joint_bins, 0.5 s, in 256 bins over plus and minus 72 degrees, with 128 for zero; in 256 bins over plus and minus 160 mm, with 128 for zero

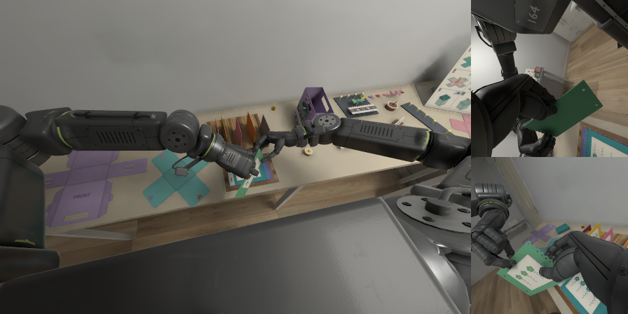R joints 46 78 -74 122 150 -38 -20, 334 -135 1010, -54 75 -39, 81 58 0, 16, tips 13 25 105, 18 54 105, 3 54 105, -10 54 102, -23 56 92. L joints 86 31 -97 129 105 -34 -56, 279 -81 1033, 11 -42 -90, 70 68 -23, 0, tips 12 -33 104, 19 -42 106, 4 -43 105, -9 -36 47, -18 -35 43. Torso joints 766. Base. Head -12 60. Camera 118 -15 1419, 49 -10 -87, -20 -98 0

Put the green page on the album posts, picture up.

128 128 128 128 128 128 128 0 129 139 125 128 123 127 128 123 125 128 128 128 128 128 128 128 128 128 128 128 128 128 0 127 127 127 128 128 128 128 128 128 128 128 128 128 128 128 128 128 128 128 128 128
